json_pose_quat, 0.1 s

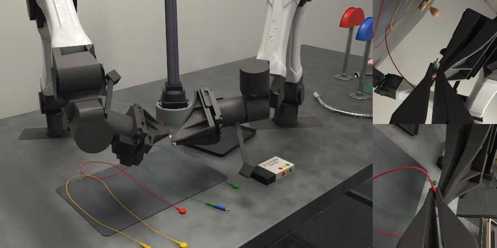R 337 -47 119, -24 84 -48, 20 53 83, 4. L 355 -22 105, 8 -99 -12, 49 -6 87, 7. Camera 1084 -85 461, -91 10 -40, 11 99 0
{"right": {"position": [0.337, -0.047, 0.119], "rotation": [0.153, -0.029, -0.860, -0.486], "gripper": 0.004}, "left": {"position": [0.355, -0.022, 0.105], "rotation": [0.650, 0.716, 0.216, -0.137], "gripper": 0.007}}

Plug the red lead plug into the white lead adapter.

{"right": {"position": [0.340, -0.046, 0.118], "rotation": [0.152, -0.027, -0.859, -0.488], "gripper": 0.000}, "left": {"position": [0.354, -0.022, 0.106], "rotation": [0.651, 0.717, 0.211, -0.137], "gripper": 0.000}}
